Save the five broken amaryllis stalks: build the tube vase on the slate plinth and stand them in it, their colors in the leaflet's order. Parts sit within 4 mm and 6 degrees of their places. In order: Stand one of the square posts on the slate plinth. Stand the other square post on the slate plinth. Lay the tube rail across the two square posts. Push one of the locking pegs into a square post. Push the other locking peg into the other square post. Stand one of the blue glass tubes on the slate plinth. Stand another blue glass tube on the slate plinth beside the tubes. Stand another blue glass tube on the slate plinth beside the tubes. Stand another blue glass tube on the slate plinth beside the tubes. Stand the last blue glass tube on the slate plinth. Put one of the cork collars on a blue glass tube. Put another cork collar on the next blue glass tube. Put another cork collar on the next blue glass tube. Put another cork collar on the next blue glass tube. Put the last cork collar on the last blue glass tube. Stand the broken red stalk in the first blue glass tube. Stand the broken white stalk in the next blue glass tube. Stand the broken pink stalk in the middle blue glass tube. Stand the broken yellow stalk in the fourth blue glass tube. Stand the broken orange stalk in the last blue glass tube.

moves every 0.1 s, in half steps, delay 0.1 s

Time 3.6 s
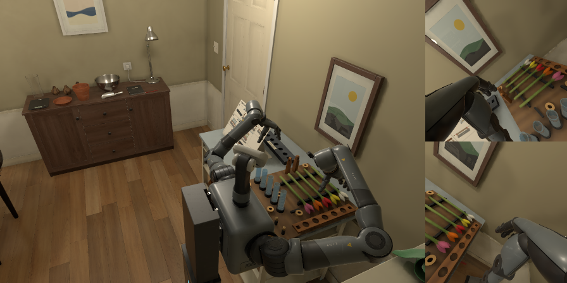C534 R631712478501600500595499533096t517487622i529606624m506607625r482607621e622683383 L575711570500600499406500467096t517513622i529394623m506393625r482393621e500735557

hold
B500500502
B499500507
B498500514
B498500522
B498500530
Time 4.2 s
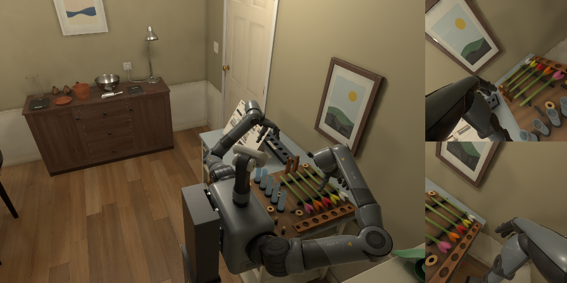C534 R630712480501600500594499534096t517487622i529606624m506607625r482607621e622684385 L573711571500600499406500465096t517513622i529394623m506393625r482393621e498735557

L497500502 B497500536
R499500503 B495500542
B495500547
B495500554
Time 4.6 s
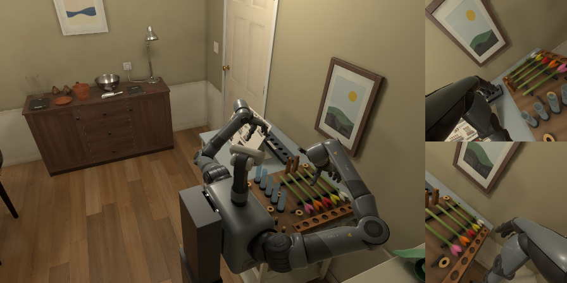C534 R623712491500600500590500544096t517487622i529606624m506607625r482607621e625684396 L557711576500600499410500456096t517513622i529394623m506393625r482393621e483735554

B494500559
L498500501 B493500564
R498500501 B493500568
B493499573
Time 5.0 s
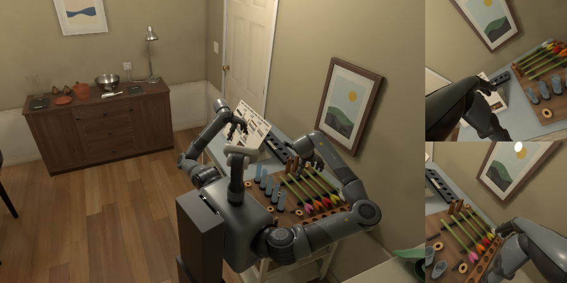C534 R608712508500600500581499559096t517487622i529606624m506607625r482607621e627683415 L528711580500600499419500441096t517513622i529394623m506393625r482393621e460735546

B492499576
B492499579
B492499581
B491499584
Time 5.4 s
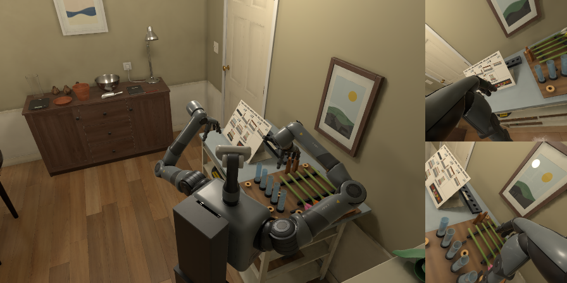C534 R585712526500600500566499575096t517487622i529606624m506607625r482607621e625683439 L491711579500600499435500424096t517513622i529394623m506393625r482393621e433735530

B491499585
R498498498 B491499586
B492499586
B492499585
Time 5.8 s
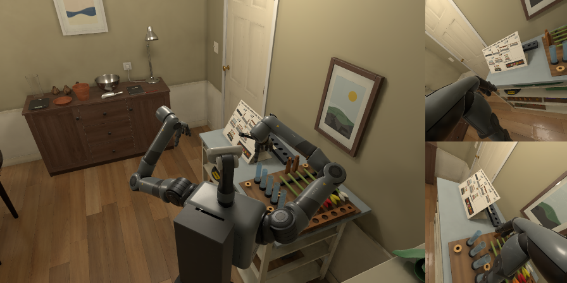C534 R556712539500600500545499589096t517487622i529606624m506607625r482607621e616683465 L452711567500600499456500410096t517513622i529394623m506393625r482393621e408735505

B491499584
B491499582
B492499579
B493499576
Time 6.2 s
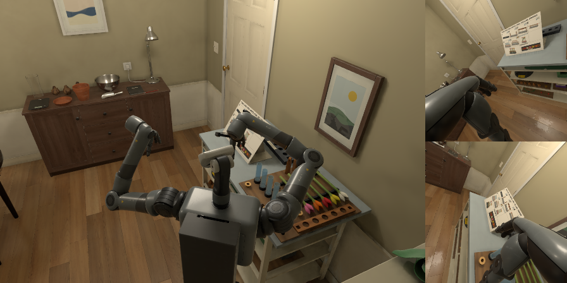C534 R524712545500600500521499598096t517487622i529606624m506607625r482607621e600683488 L416711545501600499480500402096t517513622i529394623m506393625r482393621e389735474

B493499573
B493499569
B493499564
B494499560
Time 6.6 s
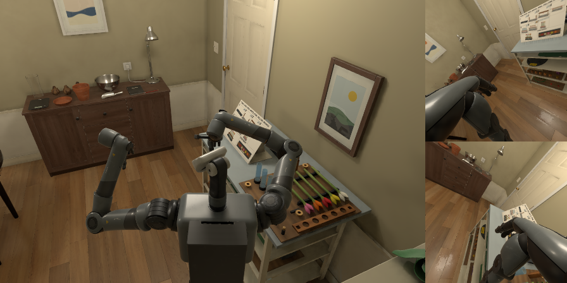C534 R495712543500600501499499600096t517487622i529606623m506607625r482607621e582683505 L391711520501600500502500400096t517513622i529394623m506393625r482393621e380735444

B495499555
B495499549
R503500503 B496499542
R504500502 B496500536
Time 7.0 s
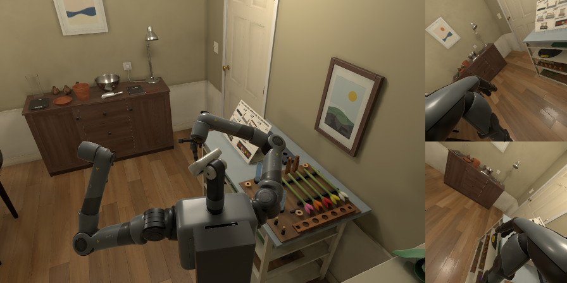C534 R474712537500600501482499598096t517487622i529606624m506607625r482607621e567683514 L375711496501600500519500402096t517513622i529394623m506393625r482393621e377735421

B497500530
L502500503 B498500523
L502500503 B499500517
L502500503 B499500510
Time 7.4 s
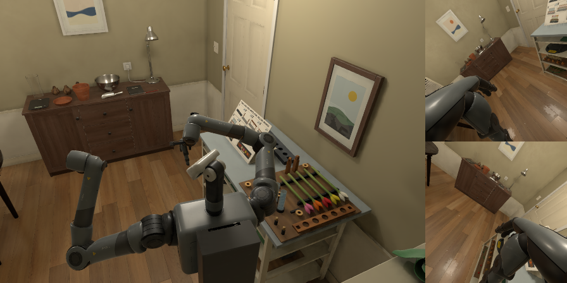C534 R464712533500600501473499596096t517487622i529606624m506607625r482607621e558683518 L368711483501600500528500404096t517513622i529394623m506393625r482393621e377735407

R503500500 B501500504
B509500500
B521500499
R499504508 L499502508 B533500501
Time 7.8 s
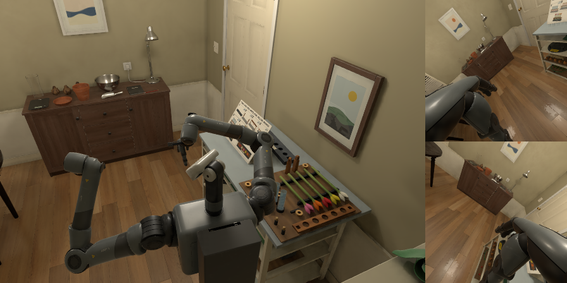C534 R462711532500600501472499596096t517487622i529606624m506607625r482607621e556683520 L367711481501600500529500404096t517513622i529394623m506393625r482393621e377735407

B544500502
B553500503
B559500502
B563500502
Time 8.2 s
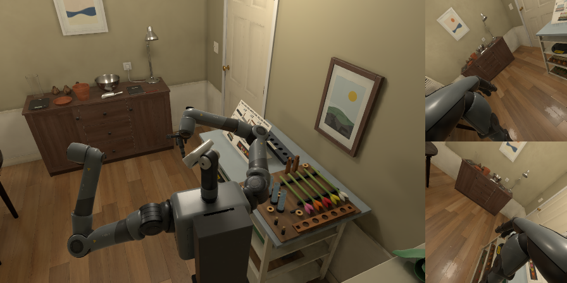C534 R457712550500600501472499596096t517487622i529606624m506607625r482607621e551683537 L362711500501600500529500404096t517513622i529394623m506393625r482393621e372735424

B565500501
B564500501
B560500501
B554500501
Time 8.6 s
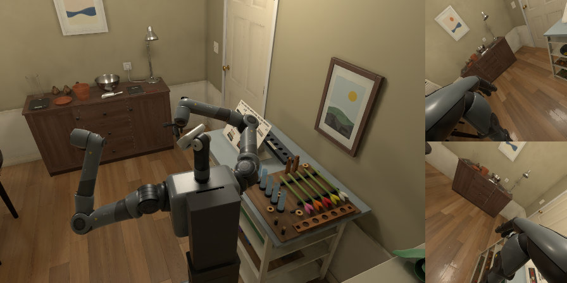C534 R449712577500600501472499596096t517487622i529606624m506607625r482607621e543683564 L354711526501600500529500404096t517513622i529394623m506393625r482393621e364735450

B546500501
B536500500
B524500500
B512500500
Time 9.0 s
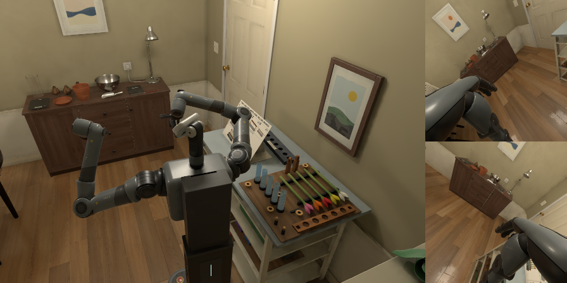C534 R443712597500600500471500596096t517487622i529606623m506607625r482607621e537683583 L348711546501600499529499404096t517513622i529394623m506393625r482393621e358735469

hold
hold
hold
hold
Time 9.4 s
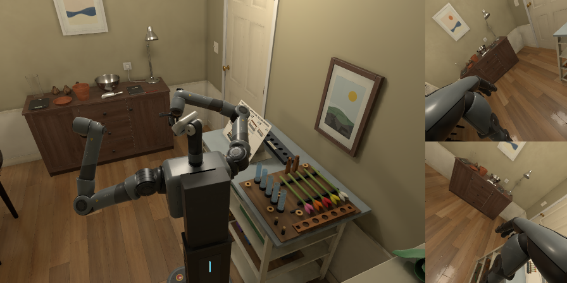C534 R442712599500600501471499596096t517487622i529606623m506607625r482607621e536684587 L347711547501600500530500404096t517513622i529394623m506393625r482393621e358735472

hold
hold
hold
hold
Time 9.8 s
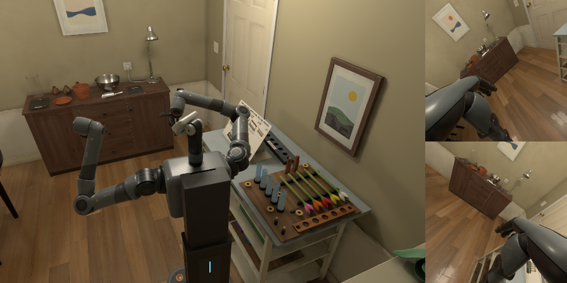C534 R442712599500600501471499596096t517487622i529606623m506607625r482607621e536683586 L347711548501600500529500404096t517513622i529394623m506393625r482393621e358735472

hold
hold
E492499
E474497
